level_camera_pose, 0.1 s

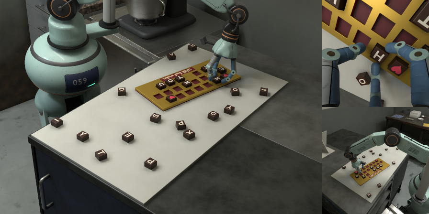R 239 1000 1671, -23 95 -19, 76 30 58, 41, tips 0 -28 147, 25 14 146, -25 15 146. Base. Camera 1962, 2 56 83, 100 -3 0
R560750668477595481576530558041t500500500i500500500m500500500 B500500500

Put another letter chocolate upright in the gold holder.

R560747668477595481576530558043i501501500m499500500
